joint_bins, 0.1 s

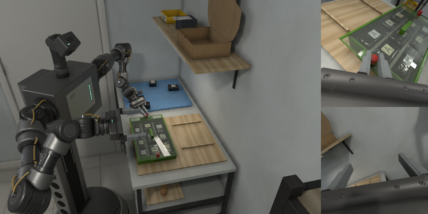R joints 72 55 -33 141 -60 -35 -42, 536 -199 1331, 84 53 -7, 50 -82 -27, 110. L joints 39 93 -121 130 42 -4 -132, 310 412 916, 76 -37 -53, -44 -90 0, 17. Torso joints 793. Base. Camera 860 -924 1919, -26 79 -55, 95 31 0

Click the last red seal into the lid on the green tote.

128 128 128 128 128 128 128 255 127 126 127 127 130 128 128 19 128 128 128 128
